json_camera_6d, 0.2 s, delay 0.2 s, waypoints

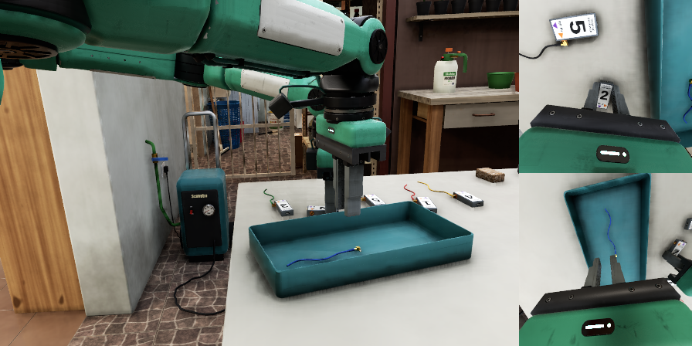R 123 43 552, 5 96 29, -27 -26 93, 18. L 137 65 752, 5 96 29, -19 29 -94, 24. Camera 298, -5 -96 -28
{"right": {"position": [0.123, 0.043, 0.552], "rotation": [-0.963, 0.126, -0.240, -0.265, -0.262, 0.928], "gripper": 0.018}, "left": {"position": [0.137, 0.065, 0.752], "rotation": [0.981, 0.008, -0.193, -0.187, 0.289, -0.939], "gripper": 0.024}}

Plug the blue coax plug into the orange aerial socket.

{"right": {"position": [0.134, 0.060, 0.575], "rotation": [-0.961, 0.131, -0.244, -0.271, -0.264, 0.925], "gripper": 0.018}, "left": {"position": [0.132, 0.033, 0.754], "rotation": [0.983, 0.006, -0.184, -0.178, 0.290, -0.941], "gripper": 0.000}}
